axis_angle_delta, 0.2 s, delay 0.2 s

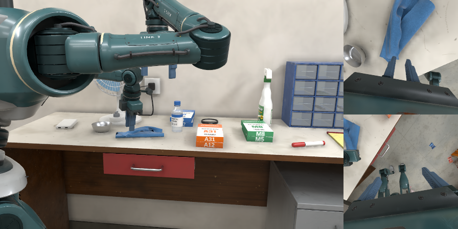R 380 -172 395, 0 0 -100, 0 -100 0, 110. L 474 88 165, 9 23 -97, -25 -93 -25, 26. Base. Camera -247 -827 469, 71 67 -22, 69 -72 1

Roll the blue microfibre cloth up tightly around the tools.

left position: 5.4 -0.4 0.7; rotation: -0.85 -0.53 0.00 13.4
base: 0.0 0.0 0.0
